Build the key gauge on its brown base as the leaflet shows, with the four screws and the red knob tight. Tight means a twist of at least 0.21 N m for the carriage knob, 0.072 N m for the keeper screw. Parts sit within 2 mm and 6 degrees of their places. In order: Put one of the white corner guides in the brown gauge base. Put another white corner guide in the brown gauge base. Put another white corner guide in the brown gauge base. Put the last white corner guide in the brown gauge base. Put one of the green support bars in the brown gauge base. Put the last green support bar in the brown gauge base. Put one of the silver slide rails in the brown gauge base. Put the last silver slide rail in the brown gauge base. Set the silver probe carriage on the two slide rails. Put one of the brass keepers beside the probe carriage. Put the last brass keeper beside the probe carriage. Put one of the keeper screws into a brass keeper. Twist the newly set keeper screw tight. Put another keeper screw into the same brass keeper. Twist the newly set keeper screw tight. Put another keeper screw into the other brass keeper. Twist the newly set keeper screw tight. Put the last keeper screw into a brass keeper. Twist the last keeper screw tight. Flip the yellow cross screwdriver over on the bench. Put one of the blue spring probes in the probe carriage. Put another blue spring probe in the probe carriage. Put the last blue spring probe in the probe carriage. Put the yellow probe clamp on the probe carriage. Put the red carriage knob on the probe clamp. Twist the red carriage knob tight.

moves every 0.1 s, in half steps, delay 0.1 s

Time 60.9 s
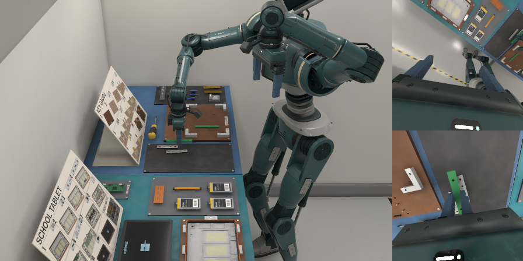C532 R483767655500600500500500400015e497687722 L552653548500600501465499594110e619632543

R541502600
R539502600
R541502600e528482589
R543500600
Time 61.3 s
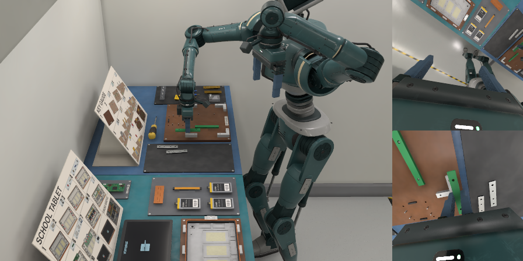C532 R492767677500600500500500400015e500685743 L552653548500600501465499594110e619632543

R541500600500502500500
R539500600
R541500600
R541500598
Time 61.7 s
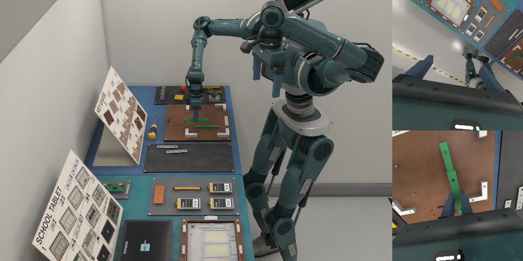C532 R501767698500600499499499400015e510681763 L552653548500600501465499594110e619632543

R539500598
R541502600
R540506594502502498500
R528516569
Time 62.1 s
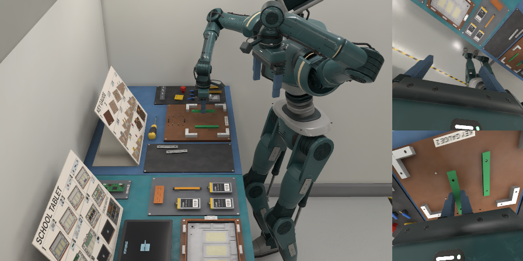C532 R510768719500600499499499400015e526677780 L552653548500600501465499594110e619632543

R518528542
R506528519
R501520506
R500510500
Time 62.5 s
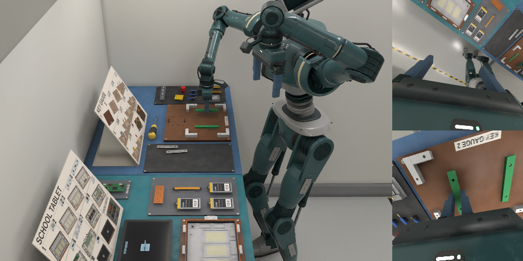C532 R513772726500600500498500400015e534675785 L552653548500600501465499594110e619632543

hold
hold
R500500500
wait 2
R498504500
R496510502500498500500
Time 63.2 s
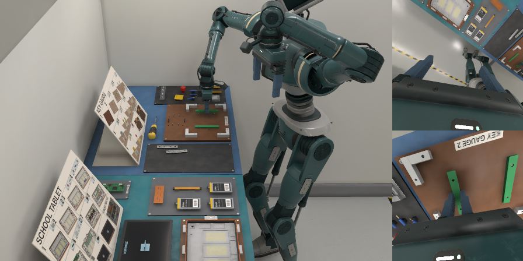C532 R513773726500600500498500400015e533676785 L552653548500600501465500594110e619632543

R496512502
R498512502
R500514500
R500514498
